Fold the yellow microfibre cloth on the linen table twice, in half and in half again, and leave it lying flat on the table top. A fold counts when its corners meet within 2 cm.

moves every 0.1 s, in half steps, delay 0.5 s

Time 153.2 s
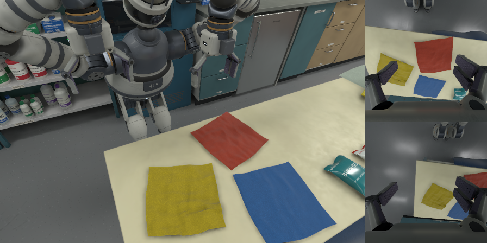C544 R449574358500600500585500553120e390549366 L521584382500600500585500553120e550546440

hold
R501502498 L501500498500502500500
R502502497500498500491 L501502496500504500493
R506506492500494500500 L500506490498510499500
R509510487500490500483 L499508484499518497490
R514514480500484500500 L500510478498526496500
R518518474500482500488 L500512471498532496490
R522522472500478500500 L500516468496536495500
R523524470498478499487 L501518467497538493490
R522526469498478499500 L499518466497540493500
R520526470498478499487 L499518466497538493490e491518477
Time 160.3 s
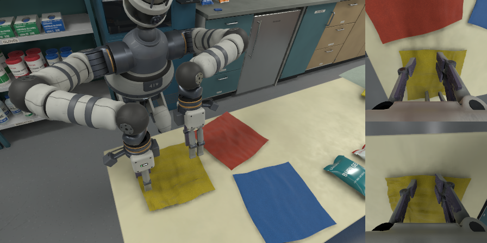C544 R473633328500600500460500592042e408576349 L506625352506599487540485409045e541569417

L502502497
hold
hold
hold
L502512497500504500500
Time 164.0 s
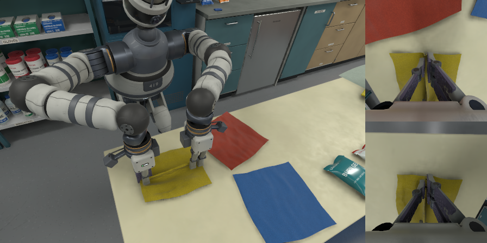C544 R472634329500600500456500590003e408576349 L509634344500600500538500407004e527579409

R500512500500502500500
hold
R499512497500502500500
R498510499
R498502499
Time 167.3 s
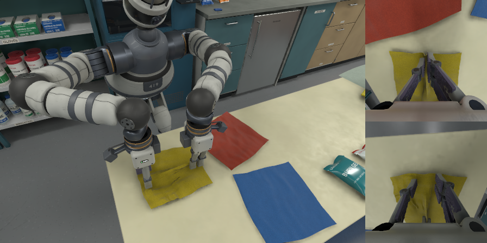C544 R473631329500600500463500593042e409575349 L509634344500600500538500407004e527579409

hold
hold
R501516498501498498490
R499516497501498498490
R499516497500498500490
R499516497500498500490
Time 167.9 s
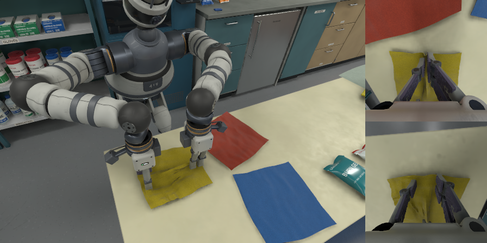C544 R473633329500600500464500593042e409576349 L509634344500600500538500407004e527579409

R499516497500498500491
R499516497500498500493
R499516497
hold
hold
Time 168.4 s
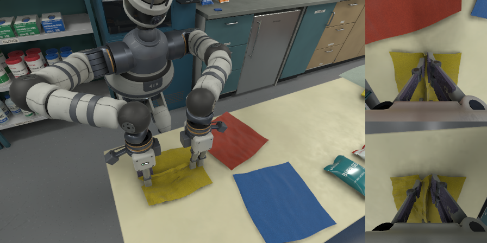C544 R473634329500600500462500593018e409576349 L509634344500600500538500407004e527579409

R499516497502498501500
hold
hold
hold
R498510499500498500500e495514497 L500506500500498500500
R498502499e498508499 L499496502
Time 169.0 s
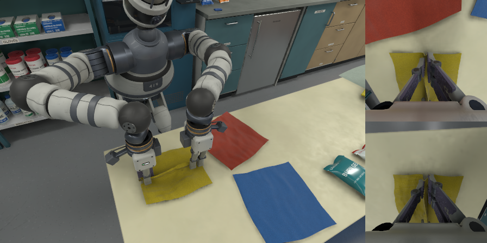C544 R473634329500600499461501592007e409576349 L509634344500600500538500407004e527579409

R500484500501496498500 L498480506500496500500
R502464501501492498500 L495460511502492501495
R502440501500490500495 L494442515502490501500e506474509
R503430502500490500500 L495432518500488500500e506468512
R502424504500492500500 L496426519499484502500e506462512
R501424503501498498500 L495424518501478503500e500462514
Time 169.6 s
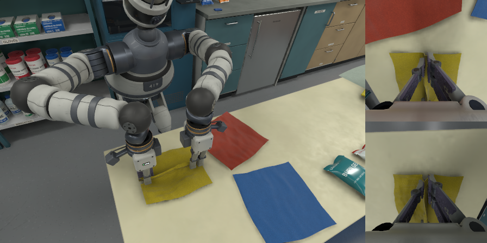C544 R473634329500600500460500592007e409577349 L509634344501600500539500408003e527579409

R499430502502506497500 L491432516499470504500
R500438500505516496500 L492442512498464506500
R497464501505526496500 L491466506499462509500
R498476499505532496500 L488478499498462511500
R497490498505536496500 L486492495496462512500
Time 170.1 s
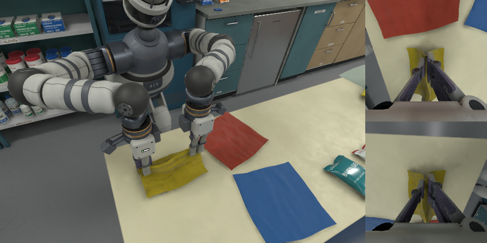C544 R474620330501600500454500589006e410571350 L508620348500600499547499412003e529571411

R497496498505536496500e494504498 L484500491495462514500
R495498497504538498500 L485504490495462514500
R494500498506538499500 L482504490497462515500
R496498499506538499500 L481504489499464516500
R496498499504536498500 L479506488497464518500e516512501
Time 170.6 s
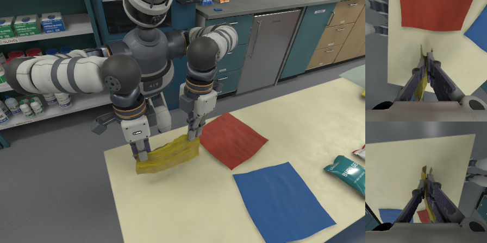C544 R473607330504600502468499595003e410565352 L506607350495600497570502429003e530564414

R497498498503536499500 L477506487496464519500e520514502
R497498498503536502500 L477504487498464520500
R496498499503536502500 L477504487500466522500
R496498499503536502500 L476504486500466522500
R496498499503536502500 L476504486500466522500
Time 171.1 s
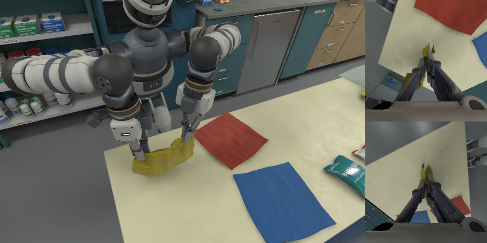C544 R472606329507600505499495600003e408565352 L502607348485598491589509455003e532564415

R497496498502534504500e499500502 L474504485501468523500
R497498498502534504500 L474504485500468524500
R496500499502534504500 L471504485500468524500
R497500501499534504500 L471504485502470526500
R497500501499534504500 L471502485503470527500
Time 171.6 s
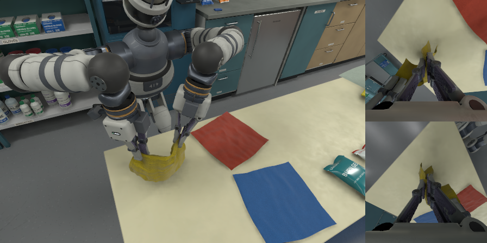C544 R471605329508600505530493595003e407564353 L496608344473595483595525483003e536567416

R497500498499534504500 L473502483504472529500
R496500499498534506500 L471502482504472529500e514524500
R496500499498532506500 L471502482504474529500e512528496
R497502501498530506500 L471500482503474527500
R498502499498526506500 L476500486503478524500
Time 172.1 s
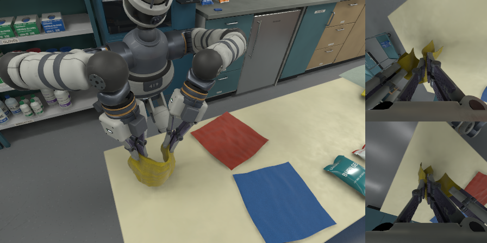C544 R470605329506600504557493582003e407563354 L489609341460588475590543509003e539569416

R498502499497522505500 L479500488502484521500
R498502499498516503500 L486500493503490517500
R497502501499510502500 L492500494502494511500
L497500498
R500500500
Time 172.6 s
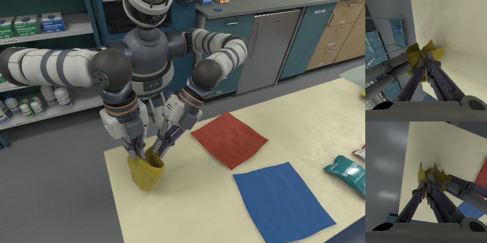C544 R470605329503600502578497563003e407561354 L482609336447578467572562531003e541574416

hold
hold
hold
hold
R499500502
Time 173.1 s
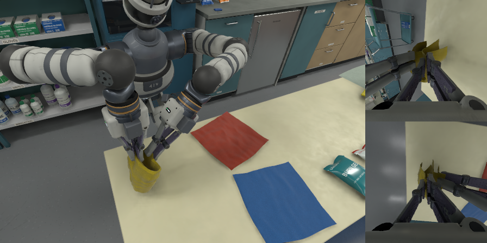C544 R469605329500600500585500553003e408560355 L479609334441572464561570538003e542577416

Re499506497
R499498502
hold
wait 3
R506502502 L503502502499498502500
R509504504 L508504506498498503500
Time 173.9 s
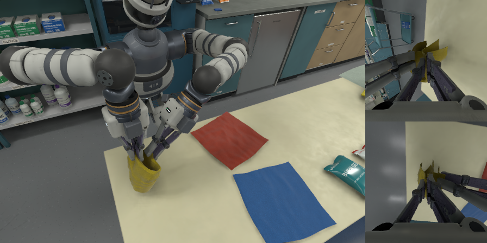C544 R469605329500600500585500553003e408560355 L479609335441572464561570538003e543577416

R516508511 L518512510495500507500
R521512515 L524520514494502508500
R527518517 L529528518495500511500
R531522519 L532534520495500511500
R531524519 L532536520494500513500
R531526519 L530538520494502513500
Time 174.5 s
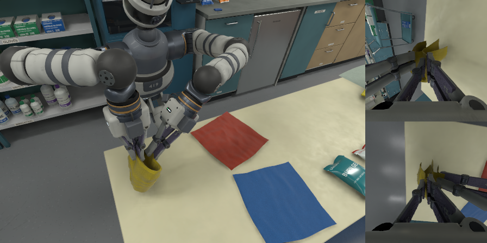C544 R470605329500600500585500553003e409560355 L479610335440571462560570538003e544577416

R529526518 L530540520494500513500
R527526517e519512494 L529542518493500510500
R527526517 L529542518493500510500e530552530
R527528517 L527540517493500510500
R524526514 L526538515496500509500
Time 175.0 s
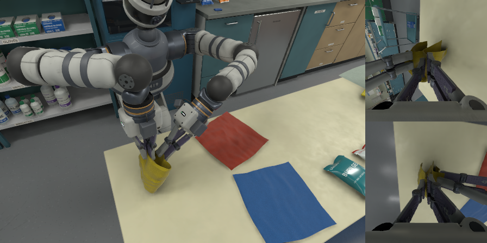C544 R476610333500600500585500553003e413560354 L486616339435564459554577534003e555584423

R520520514 L523532513496500509500
R513514509 L513522509
R510510507 L508516506498500503511
L503506502
hold
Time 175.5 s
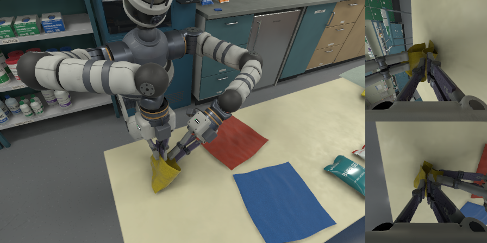C544 R483616338500600500585500553003e418563353 L493626344429555455546584529003e563596430

hold
L502496501
L507494505
R500502500 L513490509
R502508501 L524484514
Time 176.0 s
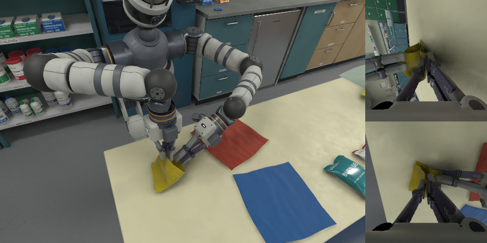C544 R487620340500600500585500553003e420564353 L497632346427550454542587527003e566602434

R505518503 L534476521
R509530508 L550466530
R514538512 L557460537e529492547
R519538515 L563456539
R520532516 L563458539500502500500
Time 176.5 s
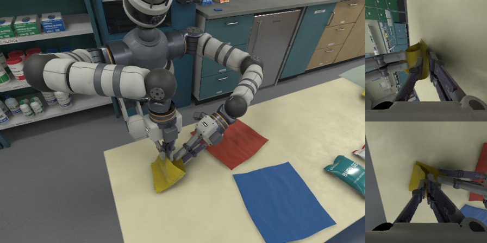C544 R487620340500600500585500553003e420564353 L498630347427550454542587527014e567601435

R522522518 L558460535
R519514518 L549466531
R515506513 L536474522
R509502508 L524482514
L513492506
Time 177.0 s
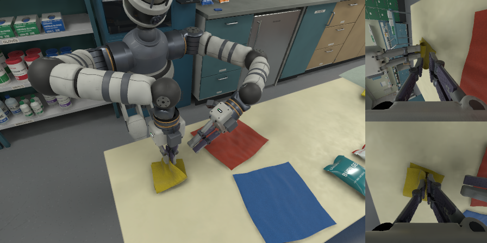C544 R489627342500600500585500553003e423566352 L510622354427550454542586527014e573598445

R502502501
L500500500
hold
hold
hold
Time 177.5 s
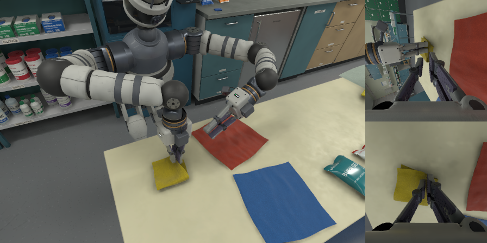C544 R493630345500600500585500553003e426566353 L521615361427550454542587527014e577595453

R500498500500500500515
R500496500
R500494500
R500492500
R502484501e500500500
R503474499500500500535
R502466489
R501464477
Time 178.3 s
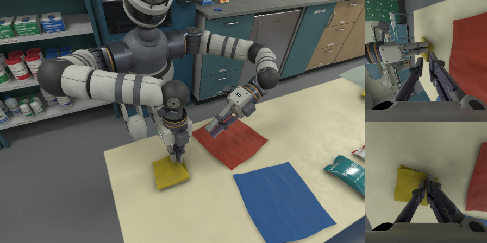C544 R494630346500600500585500553003e427566353 L522614361426550454542587527014e577595453

R502472455
R504486437
R503506432
R503524439
R504538459
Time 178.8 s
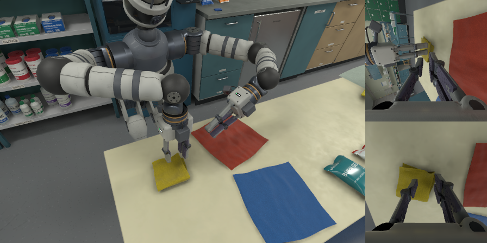C544 R494625345500600500585500553050e427565353 L521614361426550454542587527014e577595453

R503546478e504530491
R501544491
R499536497
R500526500
R500518500
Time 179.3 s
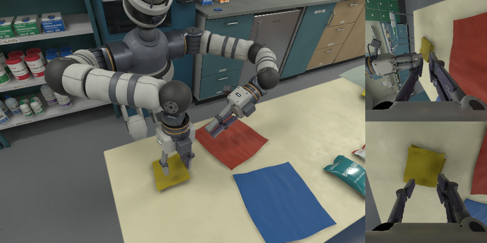C544 R495623332500600501585500553053e431567353 L522614361427550454542587527014e577595453

hold
hold
hold
R498498499505500493500
R496492499509500487500
